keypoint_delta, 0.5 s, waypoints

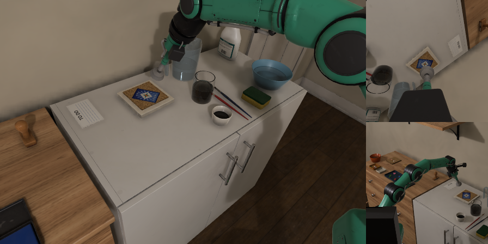R -40 421 634, -33 89 30, -94 -29 -19, 40. Camera 1431, 7 70 72, 100 -9 0

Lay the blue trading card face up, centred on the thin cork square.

R502482479507502495506504496
